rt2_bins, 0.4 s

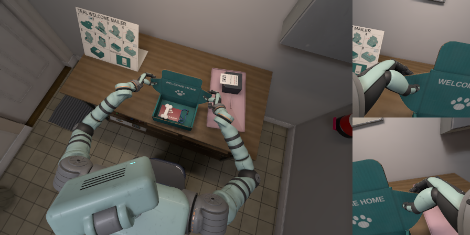R 576 -157 993, 34 74 -58, 91 -42 0, 13, tips 13 27 104, 18 52 105, 4 53 105. L 586 136 992, 29 -76 -58, -93 -36 0, 12, tips 13 -27 104, 18 -52 105, 3 -51 106. Base. Camera 140 -92 1797, 31 7 -95, 26 -97 1

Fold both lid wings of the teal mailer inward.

0 114 130 129 128 128 110 252 128 132 128 128 124 128 128 124 128 114 126 128 128 128 147 250 128 126 128 128 132 128 128 127 127 128 128 128
